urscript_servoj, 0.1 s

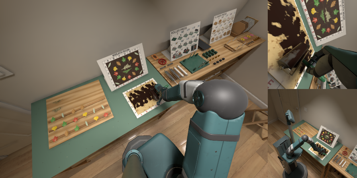R joints -56 40 119 -24 -43, 382 448 68, 48 -2 -88, 3 100 0, 10, tips 14 33 124, 23 58 125, 6 59 125. Torso joints 653. Base. Head 58 60. Camera -25 230 788, 27 42 -87, 85 -53 0
servoj([-0.9691, 0.6919, 2.0773, -0.4244, -0.7421])
rq_move(228)
set_thumb([0.014, 0.033, 0.124])
set_index([0.023, 0.058, 0.125])
set_middle([0.006, 0.059, 0.125])
set_torso([0.653])
set_base([0.000, 0.000, 0.0000])
set_head([1.0119, 1.0467])

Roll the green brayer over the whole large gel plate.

servoj([-1.0503, 0.6636, 2.1375, -0.4049, -0.6270])
rq_move(255)
set_thumb([0.016, 0.055, 0.116])
set_index([0.022, 0.046, 0.121])
set_middle([0.006, 0.047, 0.120])
set_base([0.000, 0.000, -0.0005])
set_head([1.0104, 1.0469])
